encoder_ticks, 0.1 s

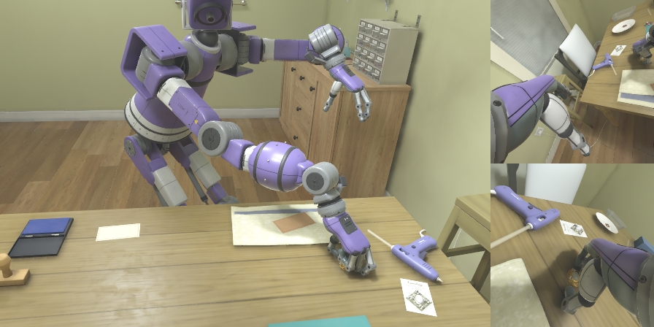R joints 92 7 -19 35 7 -58 23, 756 -220 -4, 0 0 -100, 97 -25 -1, 30, tips 15 16 107, 16 78 107, 6 44 74, -10 40 66. L joints 121 43 -71 113 61 -92 65, 554 119 235, 0 0 -100, -100 0 0, 96, tips 15 12 123, 21 -106 124, 4 -106 125, -13 -107 122. Torso joints 329. Camera 949 -899 612, -53 71 -47, 79 61 3
3095,2131,1836,2451,2123,1389,2305,30,15,16,107,16,78,107,6,44,74,-10,40,66,3426,2533,1238,3330,2742,999,2785,96,15,12,123,21,-106,124,4,-106,125,-13,-107,122,329

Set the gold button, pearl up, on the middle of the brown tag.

3093,2130,1835,2448,2122,1393,2306,23,16,21,106,16,73,107,6,44,75,-10,40,66,3426,2533,1238,3330,2742,998,2785,96,15,12,123,21,-106,124,4,-106,125,-13,-107,122,329
